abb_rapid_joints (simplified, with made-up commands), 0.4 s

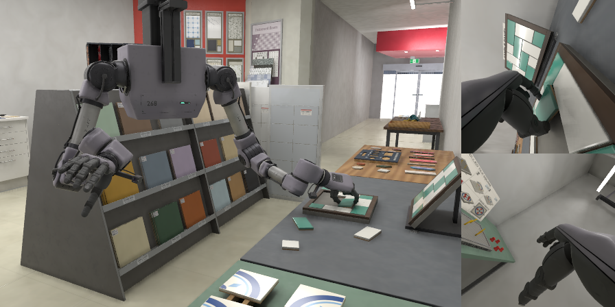R joints 0 20 126 147 55 -155, 546 -352 224, 56 -56 -61, 69 -8 72, 96, tips 15 -12 123, 26 105 124, 5 106 125, -16 106 122, -40 102 103. L joints -6 25 89 -40 -73 46, 382 588 43, -27 61 -74, -73 -63 -26, 29, tips 14 -14 124, 23 -72 126, 5 -44 63, -12 -42 56, -28 -40 51. Torso joints 520. Base. Camera 1375 -436 467, -87 46 -18, 47 88 1
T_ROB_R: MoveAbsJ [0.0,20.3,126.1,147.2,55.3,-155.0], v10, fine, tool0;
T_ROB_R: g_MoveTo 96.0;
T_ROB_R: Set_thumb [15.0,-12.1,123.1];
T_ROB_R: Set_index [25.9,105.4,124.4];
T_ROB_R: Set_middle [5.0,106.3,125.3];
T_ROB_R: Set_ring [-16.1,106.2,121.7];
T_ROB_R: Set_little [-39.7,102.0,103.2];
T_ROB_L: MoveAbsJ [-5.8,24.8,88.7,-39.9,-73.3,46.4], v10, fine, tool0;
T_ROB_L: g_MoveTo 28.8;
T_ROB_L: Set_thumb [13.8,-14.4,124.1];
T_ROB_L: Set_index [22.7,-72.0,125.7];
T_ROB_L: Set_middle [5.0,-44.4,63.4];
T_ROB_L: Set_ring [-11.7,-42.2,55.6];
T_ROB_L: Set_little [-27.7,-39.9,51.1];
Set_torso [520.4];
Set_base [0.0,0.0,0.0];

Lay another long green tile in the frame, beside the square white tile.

T_ROB_L: MoveAbsJ [-5.5,24.7,87.7,-40.1,-72.7,46.9], v20, fine, tool0;
T_ROB_L: g_MoveTo 30.3;
T_ROB_L: Set_thumb [13.7,-13.3,124.2];
T_ROB_L: Set_index [22.7,-73.0,125.7];
T_ROB_L: Set_middle [5.0,-43.7,63.4];
T_ROB_L: Set_ring [-11.8,-41.7,55.6];
T_ROB_L: Set_little [-27.5,-40.0,51.0];
Set_base [0.0,0.1,0.0];
